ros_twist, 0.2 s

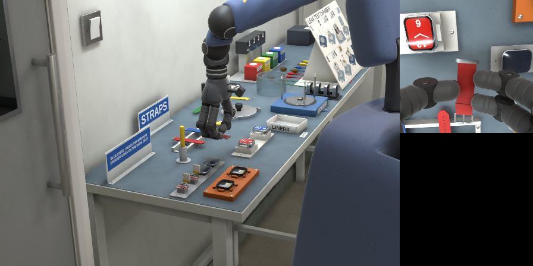R 726 -65 67, -1 0 -100, -38 92 0, 13, tips 0 -19 159, 15 17 161, -15 17 160. Base. Camera -744 993 768, 77 -52 -36, -57 -82 -3

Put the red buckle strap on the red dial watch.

twist: {linear: {x: -0.001, y: -0.076, z: -0.113}, angular: {x: 0.00, y: 0.01, z: 0.38}}
gripper: {position: 0.000}
thumb: {thumb_x: 0.000, thumb_y: 0.005, thumb_z: -0.004}
index: {index_x: 0.000, index_y: -0.005, index_z: -0.005}
middle: {middle_x: 0.000, middle_y: -0.005, middle_z: -0.005}
cmd_vel: {linear: {x: 0.000, y: 0.000}, angular: {z: 0.00}}
